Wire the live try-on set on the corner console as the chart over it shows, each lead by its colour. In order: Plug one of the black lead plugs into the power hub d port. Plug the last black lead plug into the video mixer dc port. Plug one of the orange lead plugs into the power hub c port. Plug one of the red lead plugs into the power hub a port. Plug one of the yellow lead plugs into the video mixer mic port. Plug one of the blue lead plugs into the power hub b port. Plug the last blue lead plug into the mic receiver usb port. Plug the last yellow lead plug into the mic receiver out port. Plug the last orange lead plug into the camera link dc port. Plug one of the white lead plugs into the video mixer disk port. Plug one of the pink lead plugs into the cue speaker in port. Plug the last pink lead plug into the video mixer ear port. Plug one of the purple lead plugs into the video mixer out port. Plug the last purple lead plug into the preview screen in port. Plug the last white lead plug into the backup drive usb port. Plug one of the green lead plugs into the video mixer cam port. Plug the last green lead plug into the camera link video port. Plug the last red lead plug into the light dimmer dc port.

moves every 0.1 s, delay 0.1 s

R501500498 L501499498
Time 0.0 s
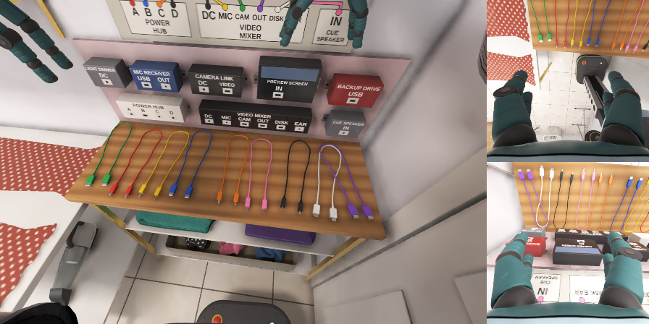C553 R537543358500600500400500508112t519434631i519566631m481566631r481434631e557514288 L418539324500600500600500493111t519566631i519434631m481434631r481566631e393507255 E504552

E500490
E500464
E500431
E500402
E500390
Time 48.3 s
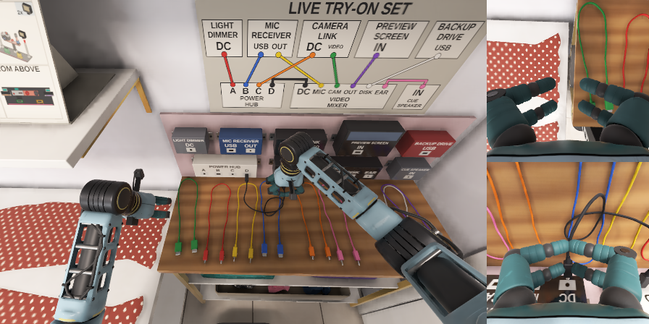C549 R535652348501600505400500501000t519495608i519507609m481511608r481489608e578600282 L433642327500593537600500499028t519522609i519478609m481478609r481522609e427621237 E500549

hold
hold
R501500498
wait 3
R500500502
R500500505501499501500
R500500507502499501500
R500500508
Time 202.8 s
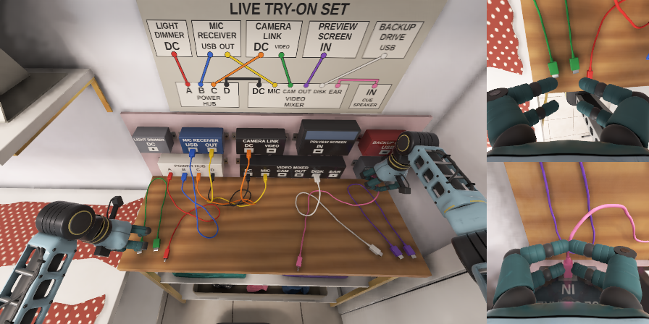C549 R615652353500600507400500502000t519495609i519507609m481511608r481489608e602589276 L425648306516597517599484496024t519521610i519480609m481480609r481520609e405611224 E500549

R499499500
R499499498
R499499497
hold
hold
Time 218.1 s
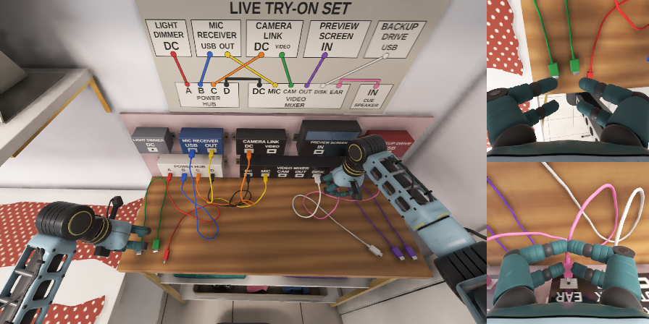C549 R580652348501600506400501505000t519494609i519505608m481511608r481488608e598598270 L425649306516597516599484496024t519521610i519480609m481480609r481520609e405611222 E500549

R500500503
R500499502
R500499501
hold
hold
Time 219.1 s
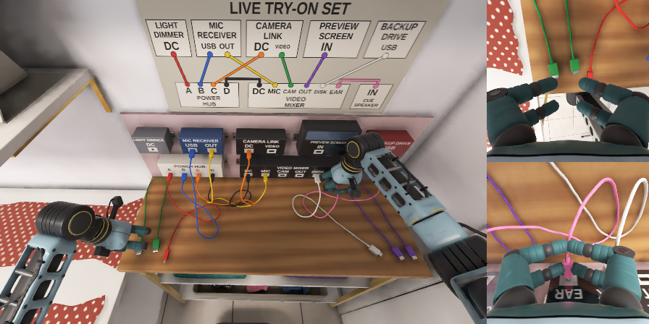C549 R580652351501600506400501505000t519494609i519505608m481511608r481489608e596597273 L425649306516597517599484496024t519521610i519480609m481480609r481520609e405611223 E500549

R500501510m500486489
hold
R501501509
hold
hold
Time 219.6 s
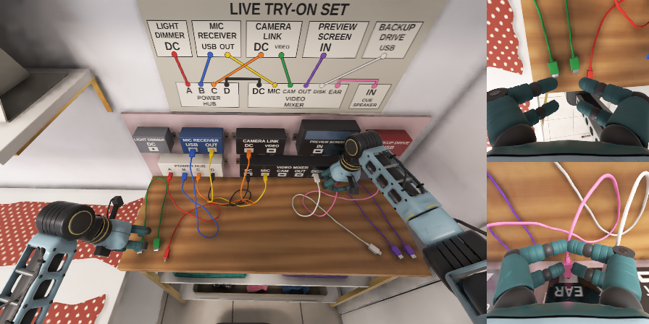C549 R580652354501600507400501505000t519494609i519505608m481511608r481489608e595597276 L425648306516597517599484496024t519521610i519480609m481480609r481520609e405611224 E500549

R500500504r500514489
R500500501
R500500499
R500500498
hold
hold
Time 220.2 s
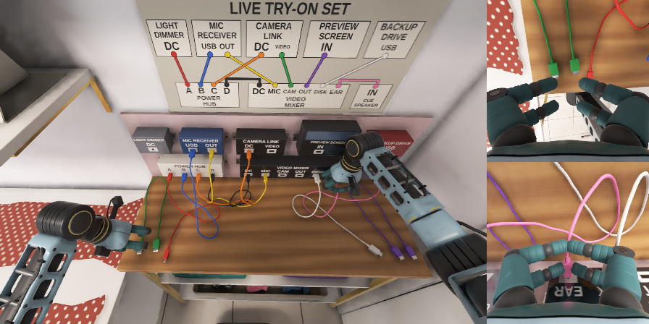C549 R580652352501600507400501505000t519494609i519505608m481511608r481489608e596597273 L425649306516597516599484496024t519521610i519480609m481480609r481520609e405611223 E500549

hold
R500500501
R500500502
R500500504
R500501505
R500501507
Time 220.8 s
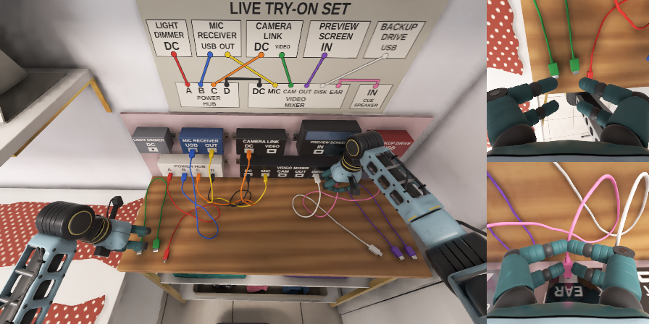C549 R580652352501600507400501505000t519494609i519505608m481511608r481489608e596597274 L425649306516597517599484496024t519521610i519480609m481480609r481520609e405611223 E500549

R500501509
hold
hold
R500502508
hold
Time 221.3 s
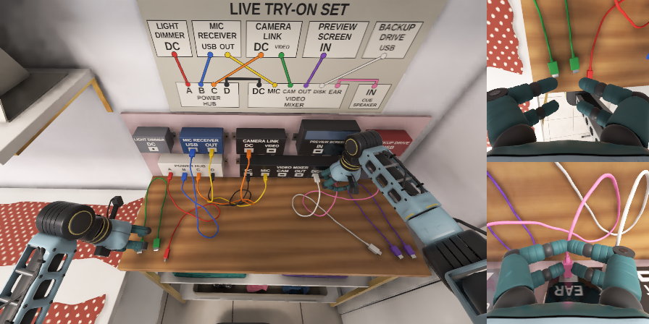C549 R580652354501600507400501505000t519494609i519505608m481511608r481489608e595597276 L425648306516597517599484496024t519521610i519480609m481480609r481520609e405611224 E500549

hold
hold
R500501505
hold
R500501503
R500500500
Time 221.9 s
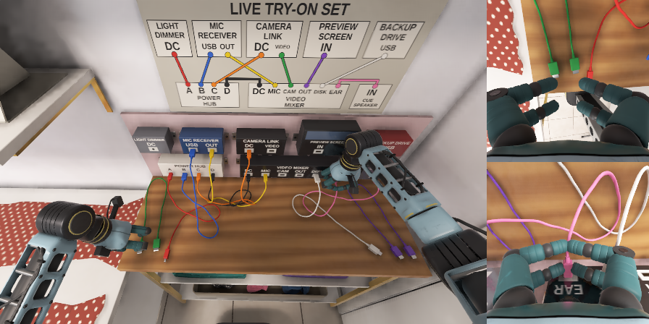C549 R580652354501600507400501505000t519494609i519505608m481511608r481489608e595597276 L425648306516597517599484496024t519521610i519480609m481480609r481520609e405611224 E500549

R500499498
R500500496
R500500496
hold
hold
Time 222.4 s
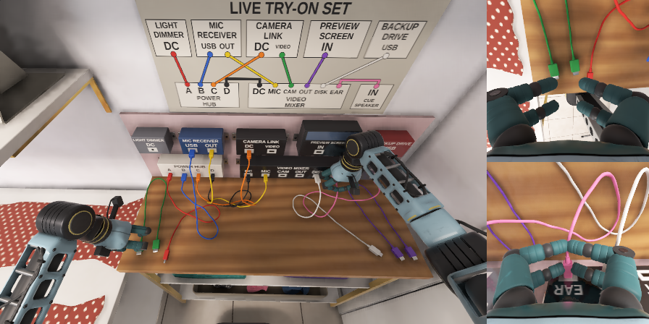C549 R580652352501600507400500505000t519494609i519505608m481511608r481489608e595597273 L425649306516597516599484496024t519521610i519480609m481480609r481520609e405611222 E500549

hold
R500500498501500500500t500508493i500489490m500488491r500512491
R500500500502500500500t500498497i500500496m500497496r500503496
Rt500487500i500513500m500508500r500492500
R500498499t500483501i500518502m500512501r500488501
R500492497500500500500t500484501i500517502m500513501r500488501
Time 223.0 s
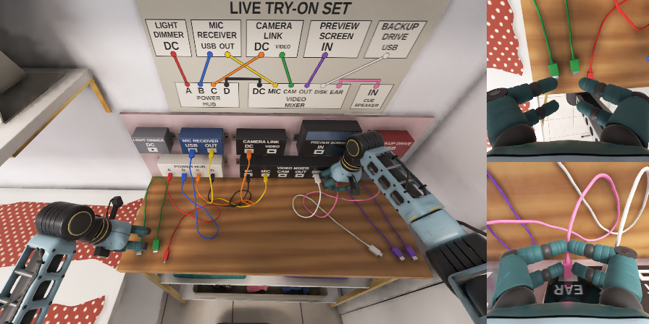C549 R580652353501600508400500505001t519491607i519508607m481513608r481487608e596597273 L425649305516597516599484496024t519521610i519480609m481480609r481520609e405611222 E500549

R500484493498500500500t500492500i500510501m500508501r500493501
R500475479i500504500m500503500
R499470464499502500500
R498475451499510500500m500499500
R496484446499520500500
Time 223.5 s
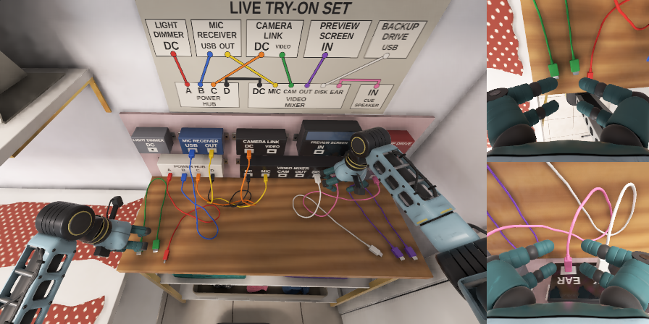C549 R580645347501600507400501505032t519476609i519524609m481524609r481476609e600596269 L425649305516597516599484496024t519521610i519480609m481480609r481520609e405611222 E500549

R495494449499529501500
R494499454499534501500
R495502460498537501500
R496504464498539501500
R497505467498540501500e497513477
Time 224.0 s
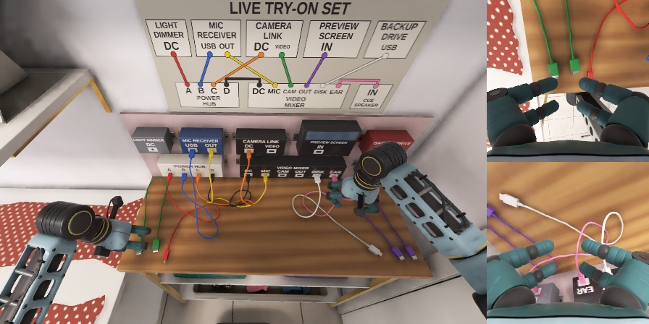C549 R578642328503600507409500542032t519476609i519524609m481523609r481476609e607598255 L425649306516597516599484496024t519521610i519480609m481480609r481520609e405611223 E500549

R499507470499540501500e495514477
R502508473499540501500e494513478
R506510476499539501500e494511478
R511511480499539500500
R516511484499539500500
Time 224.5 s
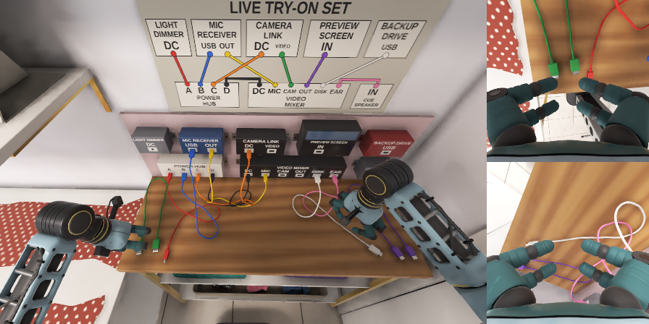C549 R578645316504600503447500585032t519476609i519524609m481523609r481476609e605603245 L425648306516597516599484496024t519521610i519480609m481480609r481520609e405611223 E500549

R520510488499540500500
R523509491500540500500
R526509494500540500500
R528508495500539500500
R530507497500539500500
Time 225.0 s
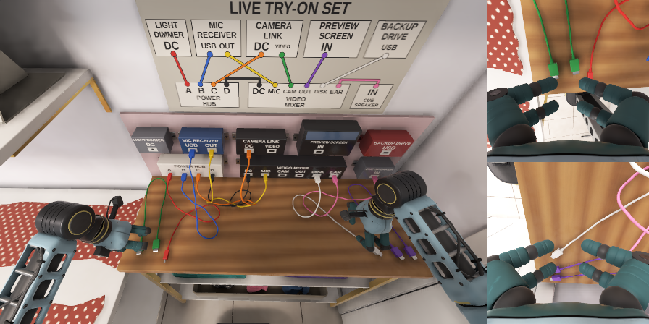C549 R586649311504600500501500600032t519476609i519524609m481523609r481476609e602607238 L425649306516597516599484496024t519521610i519480609m481480609r481520609e405611223 E500549

R531506497500539500500
R532506497501539500500
R534506497501539500500
R536507497501539500500
R538509497501539500500
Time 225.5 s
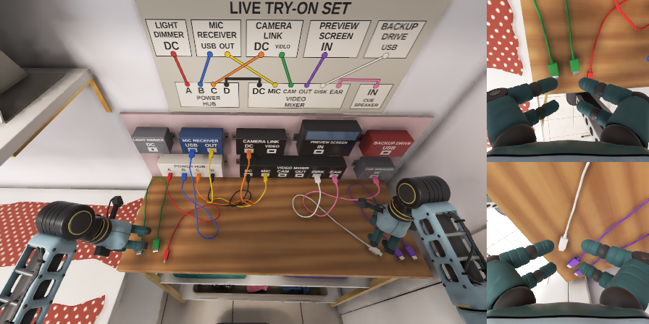C549 R599652310502600498555500584032t519476609i519524609m481523609r481476609e599610236 L425649306516597516599484496024t519521610i519480609m481480609r481520609e405611223 E500549

R538515498501538500500
R535521498501536499500
R526526499500531499500
R515527500500525499500
R507520500501515499500
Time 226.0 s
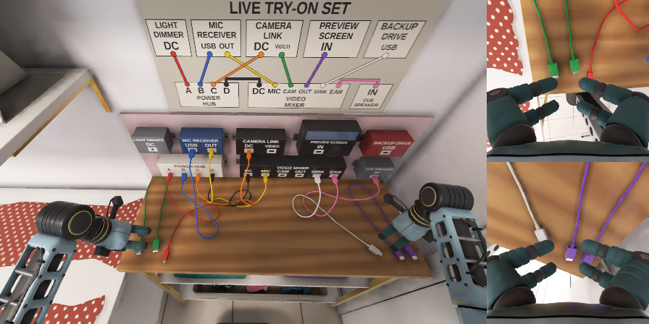C549 R613659310500600498590501544032t519476609i519524609m481523609r481476609e595612237 L425648306516597516599484496024t519521610i519480609m481480609r481520609e405611223 E500549

R502510500501507499500
hold
hold
hold
R500505497t500501499i500498499m500498499r500502499
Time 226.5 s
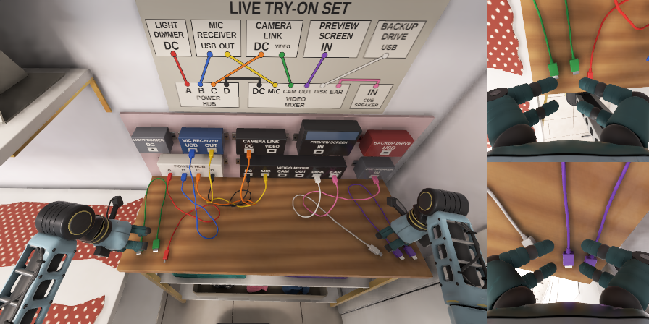C549 R615664310500600498595500531032t519476609i519524609m481523609r481476609e593613238 L425648306516597516599484496024t519521610i519480609m481480609r481520609e405611223 E500549

R501511494501499499500t500505498i500493497m500493497r500507497
R501514494t500502500i500497499m500497499r500503499
R501514496500499500500t500505498i500492496m500492496r500508496
R500513498500499500500t500501500i500498500m500499500r500502500
R500512499t500499501i500502502m500503502r500498502
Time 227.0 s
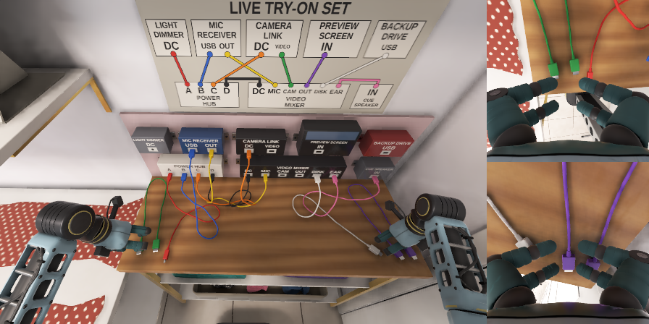C549 R615668308501600498595499532023t519479608i519519607m481518607r481481607e592614236 L425648306516597516599484496024t519521610i519480609m481480609r481520609e405611223 E500549

R500508500t500498502
R499504499
hold
Rm500501501
hold
